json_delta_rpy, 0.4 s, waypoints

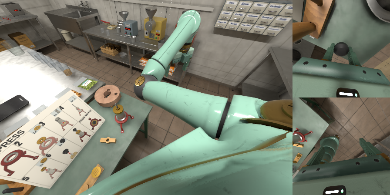R 430 -373 350, 0 0 -100, 0 -100 0, 110. L 308 667 78, 0 1 -100, -80 60 0, 40. Base. Camera 100 -33 682, 55 -27 -79, -44 -90 0

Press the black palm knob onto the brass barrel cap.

{"right": {"position": {"x": 0.2, "y": -0.2, "z": -0.2}}, "left": {"position": {"x": 85.7, "y": -21.6, "z": 120.2}, "rotation": {"roll": -0.6, "pitch": 0.1, "yaw": -19.4}, "grip": 0.27}}
